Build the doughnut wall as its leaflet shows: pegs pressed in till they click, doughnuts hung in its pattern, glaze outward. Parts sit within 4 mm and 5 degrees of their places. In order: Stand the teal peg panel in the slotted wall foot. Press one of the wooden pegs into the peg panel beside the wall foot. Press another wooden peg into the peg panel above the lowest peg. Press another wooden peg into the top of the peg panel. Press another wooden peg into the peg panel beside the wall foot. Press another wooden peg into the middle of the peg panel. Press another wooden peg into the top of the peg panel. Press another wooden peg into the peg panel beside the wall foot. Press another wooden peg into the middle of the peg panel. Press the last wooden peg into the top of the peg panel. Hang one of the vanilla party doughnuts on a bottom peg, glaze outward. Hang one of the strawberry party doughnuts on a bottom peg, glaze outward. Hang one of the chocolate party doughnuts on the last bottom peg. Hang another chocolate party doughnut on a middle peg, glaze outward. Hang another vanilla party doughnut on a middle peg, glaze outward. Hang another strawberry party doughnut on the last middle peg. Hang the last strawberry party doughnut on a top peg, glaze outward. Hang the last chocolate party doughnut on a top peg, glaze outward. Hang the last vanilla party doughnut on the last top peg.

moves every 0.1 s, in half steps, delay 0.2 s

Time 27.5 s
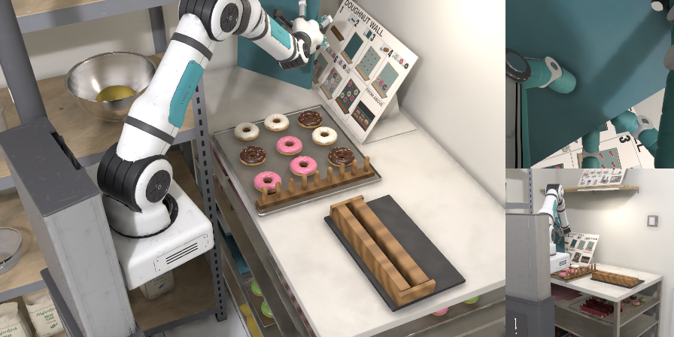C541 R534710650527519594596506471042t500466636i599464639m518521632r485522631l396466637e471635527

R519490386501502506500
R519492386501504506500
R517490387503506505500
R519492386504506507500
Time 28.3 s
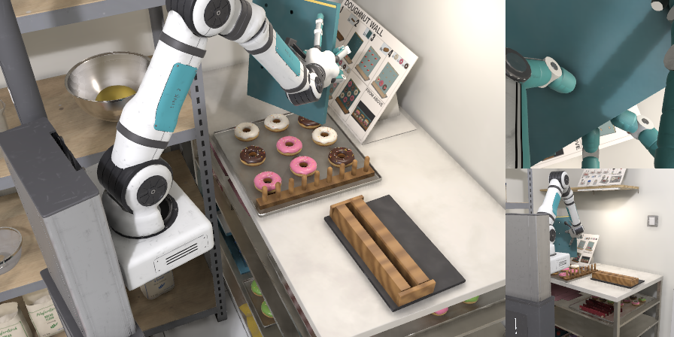C541 R541708603532521592594506466042t500466636i599464639m518521632r485522632l396466637e470619504

R519500386506510506500
R519502386506510508500
R519504386506512508500
R519506386506512508500
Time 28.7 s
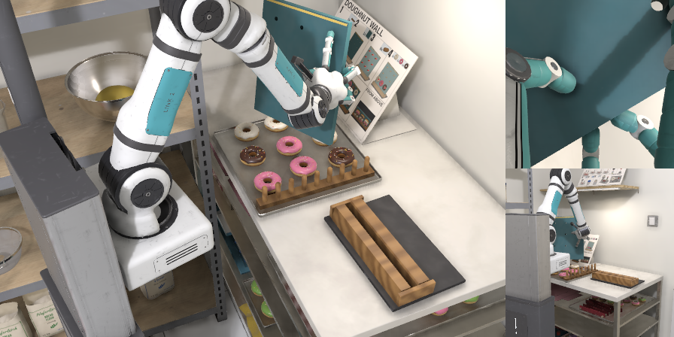C541 R545709580538520590591508460042t500466636i599464639m518521632r485522632l396466637e469615494

R517508387506514508500
R517510387507514510500
R517510387509514509500
R519510388509516509500
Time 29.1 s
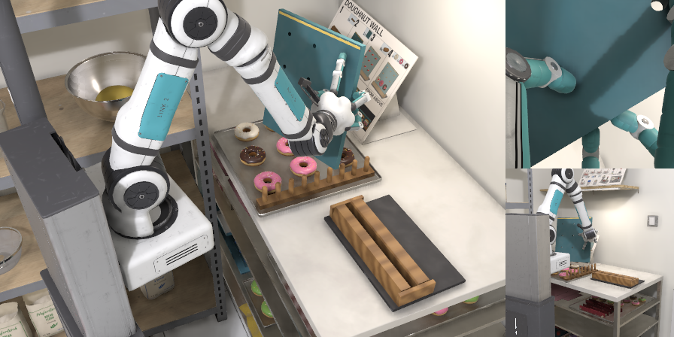C541 R549711556546520587587511452042t500466636i599464639m518521632r485522632l396466637e468613485

R521512387509516509500
R522512388511516508500
R528512390511516508500
R533512392511516508500
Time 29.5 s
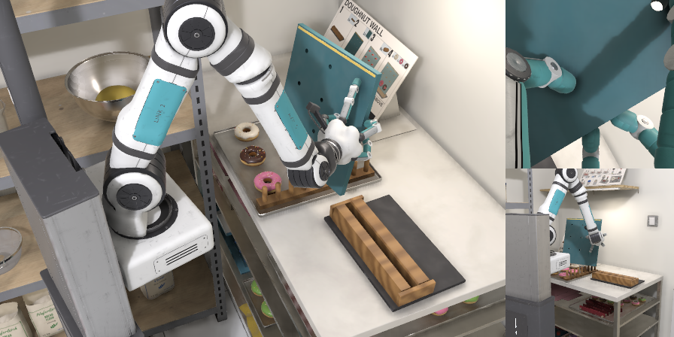C541 R553714532554518582581515443042t500466636i599464639m518521632r485522632l396466637e470613477

R538510393511516508500m503486495r492486498
R542508396511514508500
R547504398512510505500
R553502399511508503500
